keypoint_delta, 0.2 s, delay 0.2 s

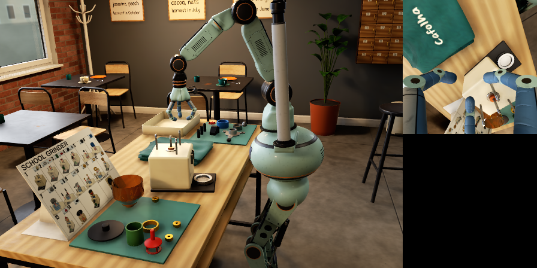R -108 486 1622, 0 100 0, 18 0 -98, 52, tips 0 -34 135, 30 17 135, -29 17 135. Base. Camera 738, -1 33 94, 100 3 0

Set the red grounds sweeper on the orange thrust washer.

R526518595521500508480501498t500500500i500500500m499501501
